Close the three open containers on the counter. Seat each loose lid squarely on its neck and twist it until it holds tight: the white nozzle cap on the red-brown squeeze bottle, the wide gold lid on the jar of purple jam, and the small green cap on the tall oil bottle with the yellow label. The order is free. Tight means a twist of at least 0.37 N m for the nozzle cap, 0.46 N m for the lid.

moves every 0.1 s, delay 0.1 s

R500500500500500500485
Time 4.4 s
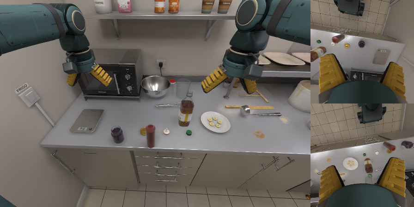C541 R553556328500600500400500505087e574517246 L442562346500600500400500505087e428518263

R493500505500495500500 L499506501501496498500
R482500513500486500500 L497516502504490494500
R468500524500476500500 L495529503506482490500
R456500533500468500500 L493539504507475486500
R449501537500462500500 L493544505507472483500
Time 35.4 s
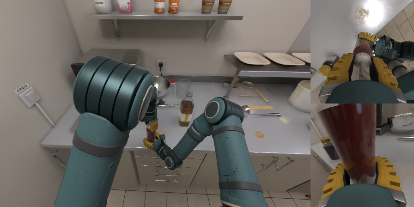C541 R493663359440517578579500561051e557578325 L494630356501600501557500418034e485530289

hold
L498503498
L498503498
L497503499
L496503499
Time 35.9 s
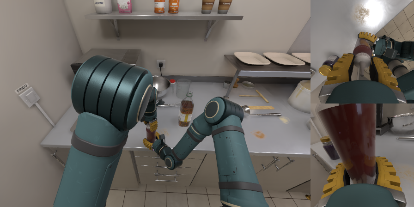C541 R493663359440517578579499561051e557578325 L493630356501600501557500418034e484530289

L497504500
L498503500
L497503500
L497503501
hold
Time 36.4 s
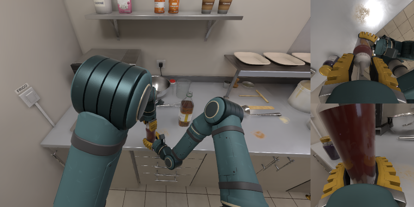C541 R493663359440517578579499561051e557578325 L492630356501600500557499418034e484530289

L498504502
L499504502
L499503502
L499503502
L500503503
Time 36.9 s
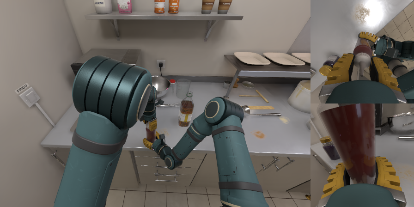C541 R493663359440517578579500561051e557578325 L492630357501600500557499418034e484531290

hold
L501504502
L502503502
hold
L503503501
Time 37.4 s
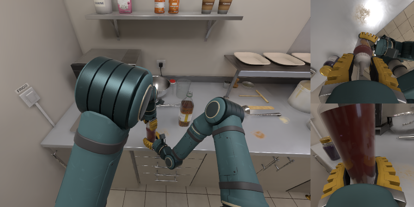C541 R493663359440517578579501561051e558578325 L493630358501600500557499418034e485531290

L503503501
hold
L503503500
L502503499
L503503499
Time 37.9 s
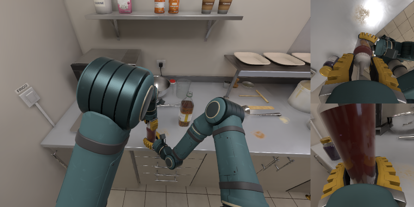C541 R493663359440517578579501561051e558578325 L494630357501600499557499418034e485531290

L501503500
L500503501
L499503500
hold
L500503500500501501500
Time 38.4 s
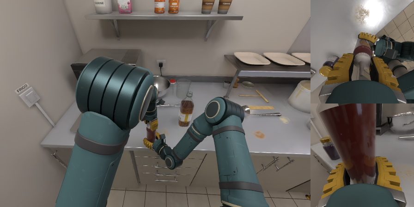C541 R493663359440517578579500561051e558578325 L494630357501600500557499418034e485531290

L501503500
L502503499
L503503498
L502503498
L501503497
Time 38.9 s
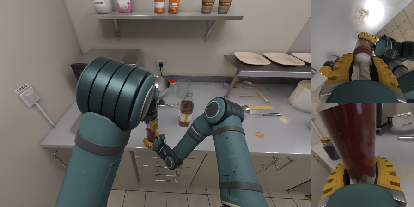C541 R493663359440517578579500561051e558578325 L494630357500600500557500418034e485531290

hold
L501503497
L500504497
hold
L499503498
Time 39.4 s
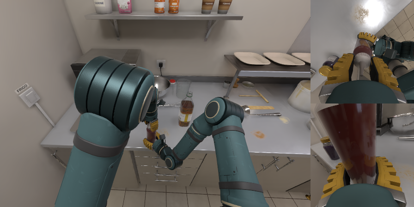C541 R493663359440517578579499561051e557578325 L494630356501600501557500418034e485530289

L498503498
L497503497
hold
L497504498
L497504499
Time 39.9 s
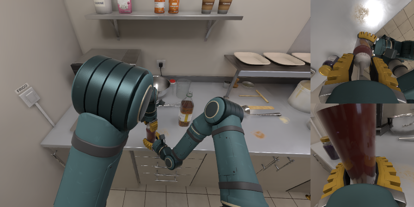C541 R493663359440517578579498561051e557578325 L493630356501600501556500417034e485530289

hold
L497503498
L499503499
hold
hold
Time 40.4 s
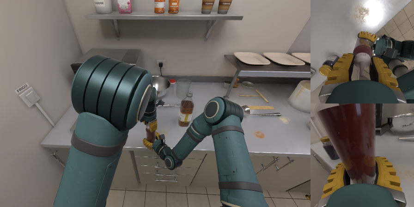C541 R493663359440517578579499561051e557578325 L493630356501600500556500417034e484530289

L499504499
hold
L498503499
L496503499
hold
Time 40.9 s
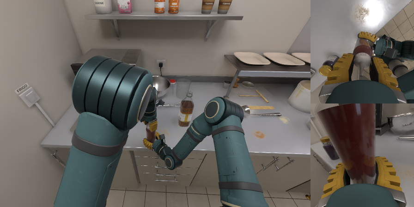C541 R493663359440517578579499561051e557578325 L493630356501600500556500417034e484530289

L496504499
hold
L498503500
hold
L499504500
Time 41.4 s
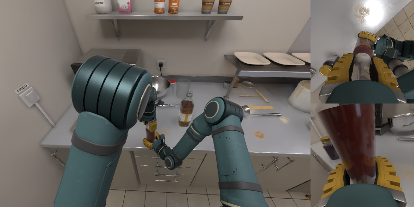C541 R493663359440517578579499561051e557578325 L492630356501600500556500417034e484530289

hold
hold
L498504499
L499505499
L499505499499499500500
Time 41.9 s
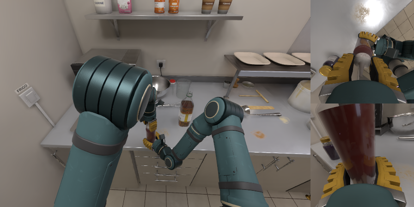C541 R493663359440517578579499561051e557578325 L492631356501600500556500417034e484531290

hold
hold
L498504499
L499504500
L499503500
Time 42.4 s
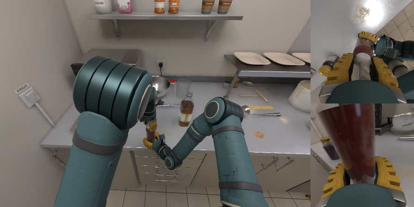C541 R493663359440517578579499561051e557578325 L492631356501600500557499418035e484531290

L500503499
L500503498
L500504497
L499504498
L498503498
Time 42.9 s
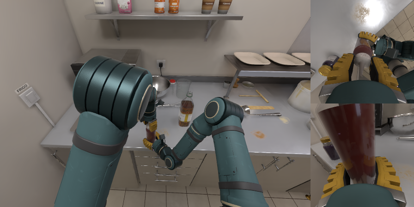C541 R493663359440517578579499561051e557578325 L493631356501600500557499418035e484531290

hold
L497504498
L497504499
L498504500
L498503501
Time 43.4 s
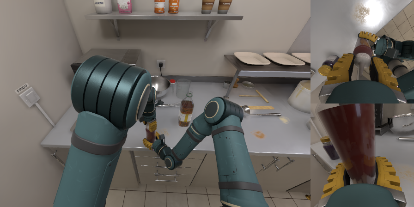C541 R493663359440517578579499561051e557578325 L492631356502600500557499418034e484530290

L498503501
L499504501
hold
L500503500
L501503500
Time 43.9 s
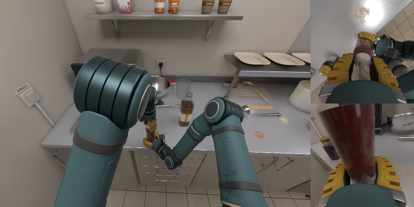C541 R493663359440517578579500561051e557578325 L492631357501600499557499418034e484531290

hold
L501503500
L501504499
L501503498
L501503497
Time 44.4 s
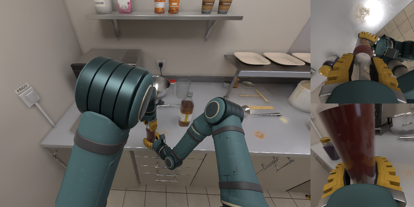C541 R493663359440517578579500561051e558578325 L493631357501600500557499418034e485531290

L501503497
L501503497
L500504497
L499503497
hold
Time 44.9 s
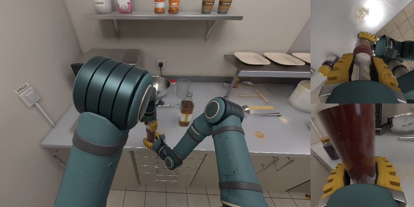C541 R493663359440517578579499561051e557578325 L493631356501600500557499418034e485530289

L498504498
L497504499
L496503499
hold
L497504499
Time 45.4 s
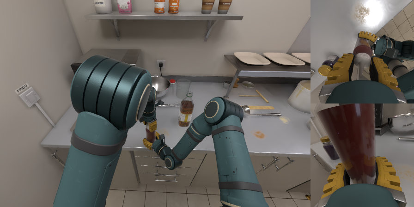C541 R493663359440517578579498561051e557578325 L492631356502600500557499418034e484530289

L496504500
hold
L497503500
L498503501
L498504501
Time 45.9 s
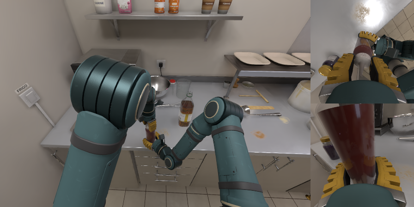C541 R492663359440517578579498561051e557578325 L492631356502600500557499418034e484530290

L498504501
L498504501
L499503502
L500503502
hold
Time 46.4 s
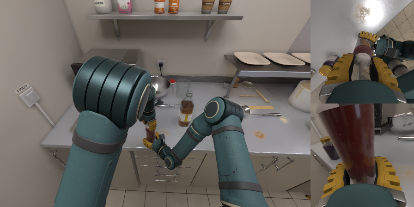C541 R493663359440518578579500561051e557578325 L492631357501600499557499418034e484531290

L501504501
L501503501
L502503501
L502503501
L502503500
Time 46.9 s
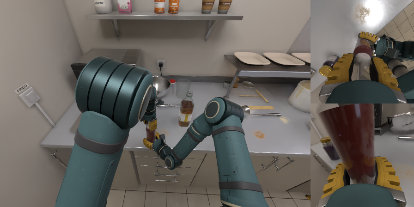C541 R493663359440517578579500561051e558578325 L493631357501600499557499418034e485531290

L502503499
L501503498
L501503498
L501503497
L501503497
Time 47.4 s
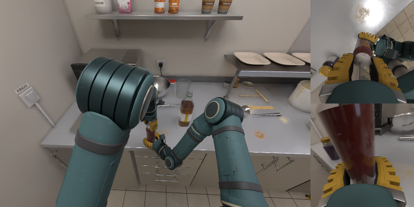C541 R493663359440517578579500561051e558578325 L493631357501600500557499418034e485531290

hold
L500503497
hold
L499503498
L498503498
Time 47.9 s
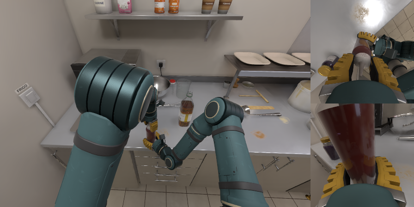C541 R493663359440517578579499561051e557578325 L493631356501600500557499418034e485531289

hold
hold
hold
L500497500
L500490501
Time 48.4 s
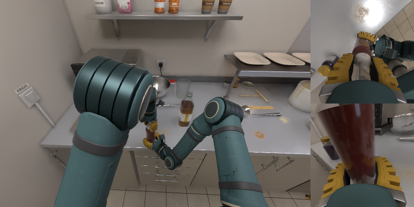C541 R493663359440517578579499561051e557578325 L493631356501600500557499418034e485530289

L500483502
L500481502
L500487501
hold
hold
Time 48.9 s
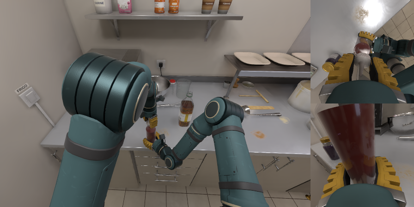C541 R493663359440517578579500561051e557578325 L493624356501600499557499418034e483528287

L501503501499501505500
L502506501498501510500
L503509501498500512500
L502508501499499510500
L500506501499500507500
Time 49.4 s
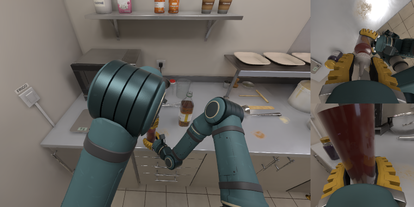C541 R493663359440517578579500561051e557578325 L494627357489599497557504418034e490532287

L500503500499500504500
L500502500
hold
hold
hold
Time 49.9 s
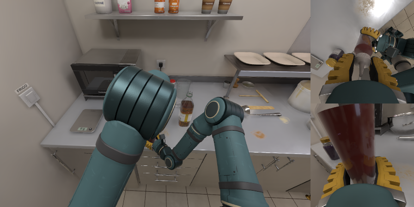C541 R493663359440517578579500561051e557578325 L494628357484599496556506418034e494534288

L500502500
L499504500
L499506500
L500506500
L500505500
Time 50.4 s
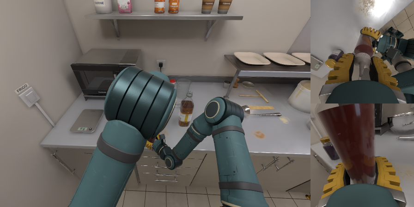C541 R493663359440517578579500561051e557578325 L494629357484599496557506418034e494535288

L500504500
hold
hold
hold
L501501500
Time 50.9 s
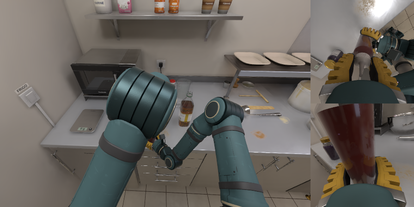C541 R493663359440517578579500561051e557578325 L494631357484599496557506418034e495535289

L500502500500500500523
hold
L500500500
hold
hold
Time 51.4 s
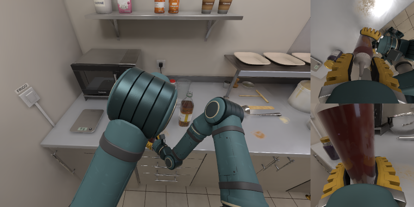C541 R493663359440517578579500561051e557578325 L494631357484599496557506418049e495535289

hold
hold
L500500500501500497500
L500501500502500494500
L499501500502500491500
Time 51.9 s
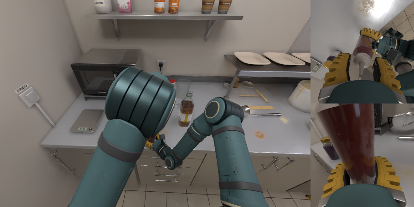C541 R493663359440517578579500561051e557578325 L494631357486599497557505418052e494535289

L498501500502501490500
L498500500502500492500
L500500499501500494500
hold
L500500500
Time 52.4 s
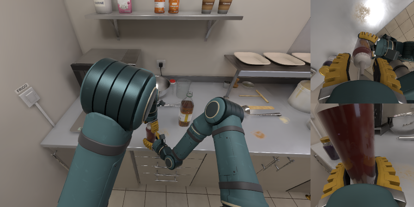C541 R493663359440517578579500561051e557578325 L494632357500600500557500418052e486532290

hold
L500500500500500500466
L500500500
hold
hold
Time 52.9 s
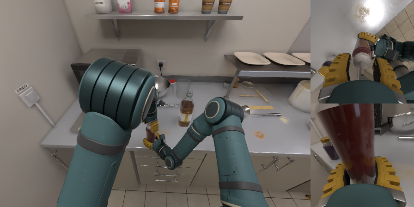C541 R493663359440517578579500561051e557578325 L494632357500600500557500418052e486531290

hold
hold
hold
hold
hold
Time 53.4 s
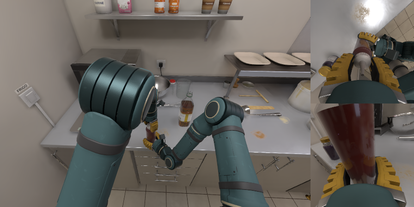C541 R493663359440517578579500561051e557578325 L494631357500600500557500418036e486531290

hold
hold
hold
L500503500500501500500
L500505500500502500500
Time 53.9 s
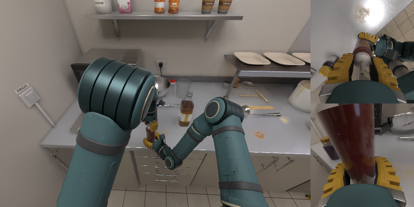C541 R493663359440517578579500561051e557578325 L494631357500600500557500418034e486531290

L500506500500507500500
L500507500500516500500
L499507499500527500500
L499507499499537500500
L499507499499543500500
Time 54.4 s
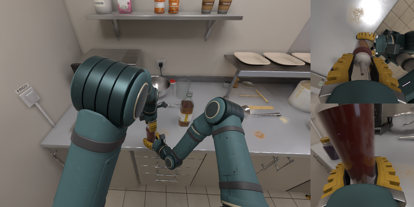C541 R493663359440517578579500561051e557578325 L494631357500600501532501405035e483531291

L499508500499545500500
L499508499499545500500
L500507499499546500500
L500507499499545501500
L500508499500545500500
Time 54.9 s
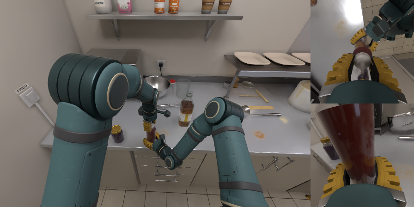C541 R493663359440517578579500561051e557578325 L494632357500600500456500410035e474530294

L499508499499545500500
L499508499499546500500
L499508499499546500500
L499508499499547500500
L499508498499546500500
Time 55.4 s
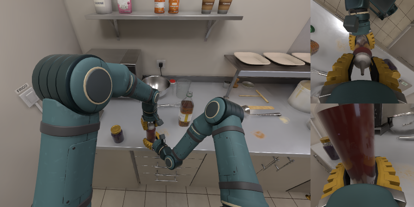C541 R493663359440517578579500561051e557578325 L494632357500600500405500469035e466531297

L499508499499545501500
L499508499499545501500
L499508499499545500500
L498508499499546500500
L498508499499546500500
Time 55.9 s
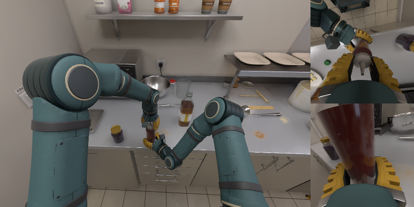C541 R493663359440517578579500561051e557578325 L494632357500600500411500546035e459532300

L499508499499545500500
L499508499499546500500
L499508499499546500500
L498509499499547500500
L498508499499545500500
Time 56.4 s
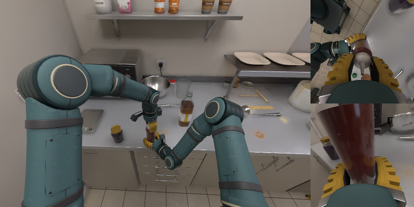C541 R493663359440517578579500561051e557578325 L494632357500600500470500595035e452534302

L498508499499546500500
L499509499499546500500
L499509499499546500500
L498508499499543500500
L498508499499538500500
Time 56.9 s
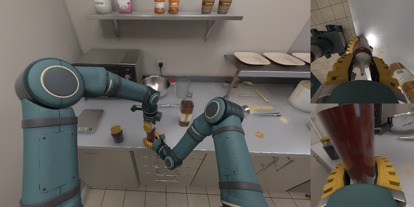C541 R493663359440517578579500561051e557578325 L494632357500600500547500588035e446537305

L498508499499533500500
L499509500499527500500
L499509500499521500500
L498508500499514501500
L498508500
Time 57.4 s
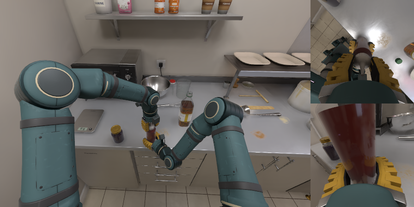C541 R492663359441517579580500560051e557578325 L494632357501600500581499558036e442539307

hold
hold
L498508500500504500500
L498509500500510500500
L498510500499515501500
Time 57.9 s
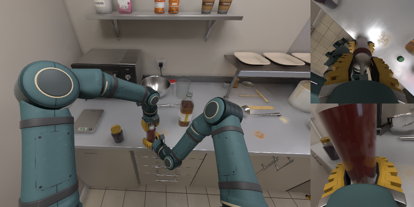C541 R492663359441517579580499560051e557578325 L494632357501600501584499554036e442540307

L498510501499515501500
L498510501499512501500
hold
hold
R501500500500499500525 L499504500499503501515
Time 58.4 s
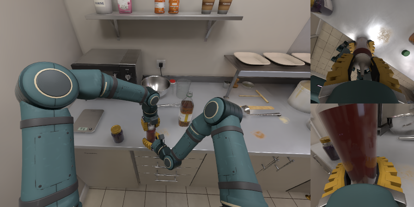C541 R492663359441517579580499560051e557579325 L494633357500600500592500540036e441541308

R500500500 L499500500
R499500500 L499499500
L499499500500502500500
hold
hold
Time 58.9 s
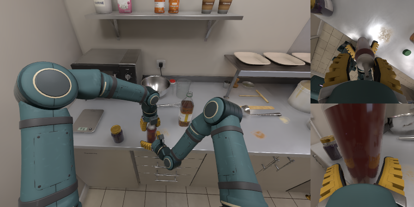C541 R492663359441517579580499560080e557578325 L494632356500600500592500539051e441540307

hold
hold
hold
R509498489 L500487500500500500536
R519495478499500499500 L502474501501500500500
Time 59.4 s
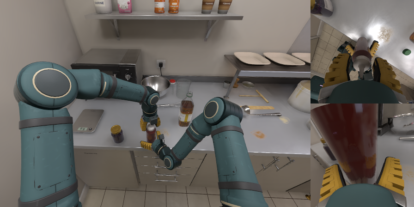C541 R492663358440517578579499561080e557578325 L494632356500600500593500538051e441540307

R533493472496499494500e518478489 L511462504506500502500
R541492476493499489474e519465483 L520461507511501503500
R542495491490498483500e515454478 L531473512517502505500
R540497506487497479500e509450474 L537488516521502506500
R537499515485495477500e503451472 L538499515521502506500
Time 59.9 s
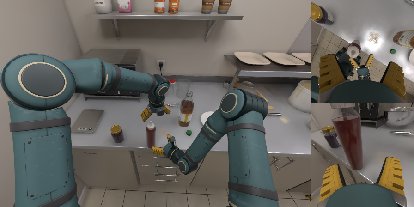C541 R510660349443536574577492563075e565566319 L503616360495598518593498536087e445534301

R536499517485495477500e502458473 L532502513518502505500
R535498518485494477500e508468474 L523502509514502503500
R534499517484494478500e515479478 L515503506509501502500
R536499517483493477500e517486482 L507502504505500501500
R535499516483492479500 L503501502
